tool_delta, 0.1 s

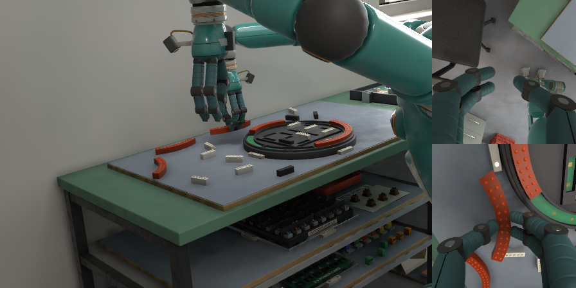R 9 398 1590, 2 100 -6, 53 -6 -85, 12, tips 0 -15 145, 12 14 147, -12 14 146. L -22 224 1002, -2 100 -5, 34 5 94, 24, tips 0 21 145, 12 -20 146, -12 -20 146. Base. Camera 463, -2 27 96, 100 9 0

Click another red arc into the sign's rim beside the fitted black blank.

R501536485500500517488t500515493i500487495m500488496 L500500500500500500499t500500500i500500500m500500500 B500500500
